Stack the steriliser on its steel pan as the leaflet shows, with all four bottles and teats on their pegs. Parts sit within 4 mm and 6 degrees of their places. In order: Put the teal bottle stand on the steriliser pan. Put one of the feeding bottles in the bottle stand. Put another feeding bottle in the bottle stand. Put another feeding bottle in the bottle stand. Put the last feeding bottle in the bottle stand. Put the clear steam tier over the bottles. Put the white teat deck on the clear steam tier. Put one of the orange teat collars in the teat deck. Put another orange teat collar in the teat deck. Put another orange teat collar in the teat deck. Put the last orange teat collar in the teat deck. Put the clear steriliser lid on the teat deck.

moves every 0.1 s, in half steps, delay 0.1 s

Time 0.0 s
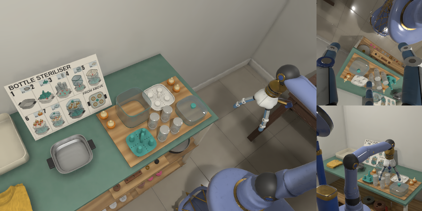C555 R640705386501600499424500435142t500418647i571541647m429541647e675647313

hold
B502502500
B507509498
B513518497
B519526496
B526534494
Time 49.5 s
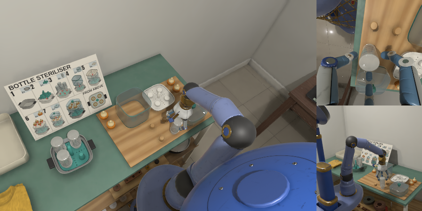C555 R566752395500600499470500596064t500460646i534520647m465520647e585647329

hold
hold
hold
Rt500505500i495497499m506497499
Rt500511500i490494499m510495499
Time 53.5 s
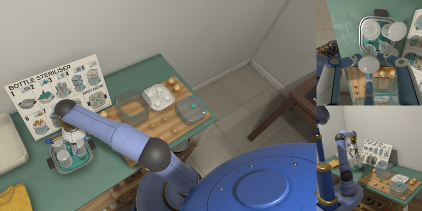C555 R454735351500600500490500600042t500471645i524514645m475514645e524656311

hold
hold
hold
R501516501
R500536503499500499500
R499548501
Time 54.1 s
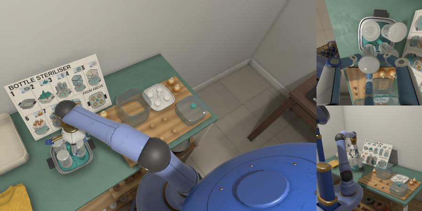C555 R454736351500600500490500600042t500471645i524514645m475514645e523656311

R500546500
R501536499
R500526500
R500518500
R501512501i468480480
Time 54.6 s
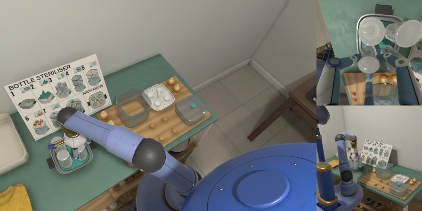C555 R454747351501600499490501600042t500471645i524514645m475514645e520659312

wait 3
R500502500t500514495i482489492m518490492
Rt500501500i499500500m501500500
Rt500499500i501500500m499500500
Rt500499500i501501500m499501500
Rt500499500i501501500m499501500
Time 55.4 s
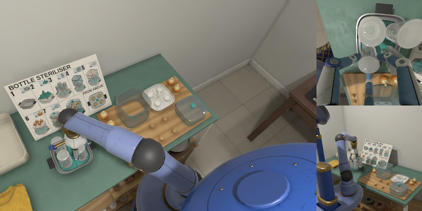C555 R454749351500600499490501600045t500469646i526515645m474515645e519659312

Rt500498500i502501500m499501500
Rt500493500i507504500m494504500
Rt500492501i507504501m494504501
Rt500495501m495503501
Rm497502501
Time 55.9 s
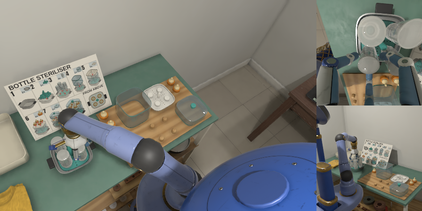C555 R454749351501600499490501600058t500462646i532519646m469518646e519659312

R500490500
R500474500
R504458504
R512450513500498500500
R526452531500492500500e519488506
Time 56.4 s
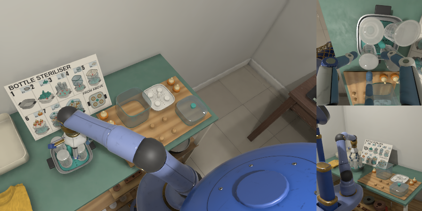C555 R454745352500600500490501599063t500460647i534520646m466520646e521658312

R541462553501486499500
R555478568501480499500
R564490579500476500500
R568494583500472500500
R569496585501470499500
